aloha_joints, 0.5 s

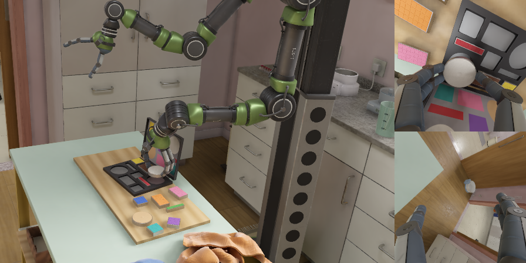R joints 0 31 87 9 -106 13, 757 -208 340, 77 -1 -64, 62 -23 75, 126, tips 0 -75 146, 12 74 147, -12 74 147. L joints 1 -4 94 31 -63 126, 484 180 69, -1 0 -100, 71 -70 -1, 56, tips 0 36 145, 12 -37 147, -12 -37 146. Torso joints 802. Camera 681 1605 871, -21 -89 -41, -98 19 9
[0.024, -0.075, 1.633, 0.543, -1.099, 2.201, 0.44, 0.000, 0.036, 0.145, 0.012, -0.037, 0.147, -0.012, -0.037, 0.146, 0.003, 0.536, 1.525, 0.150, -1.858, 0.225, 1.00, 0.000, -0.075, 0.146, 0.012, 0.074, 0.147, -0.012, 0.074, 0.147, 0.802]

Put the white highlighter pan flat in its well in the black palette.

[0.026, -0.071, 1.603, 0.557, -1.072, 2.179, 0.33, 0.000, 0.027, 0.144, 0.012, -0.029, 0.146, -0.012, -0.029, 0.145, 0.003, 0.536, 1.524, 0.150, -1.857, 0.224, 1.00, 0.000, -0.075, 0.146, 0.012, 0.074, 0.147, -0.012, 0.074, 0.147, 0.802]
